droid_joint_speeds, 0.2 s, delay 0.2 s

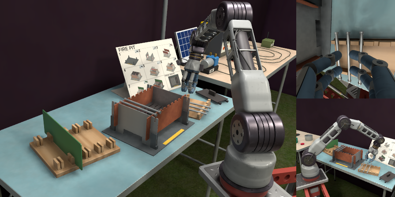R joints 105 41 81 12 75 30, 208 -568 107, 26 22 -94, -73 -60 -34, 13, tips 18 -15 146, 18 15 147, -18 15 147, -18 -15 147. Torso joints 293. Base. Camera 972 585 681, -39 -82 -42, -91 41 6

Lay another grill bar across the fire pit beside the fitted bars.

[0.03, 0.09, -0.03, 0.00, -0.08, -0.07, 0.89, 0.000, 0.000, 0.000, 0.000, 0.000, 0.000, 0.000, 0.000, 0.000, 0.000, 0.000, 0.000, 0.000, 0.000, 0.000, 0.00]
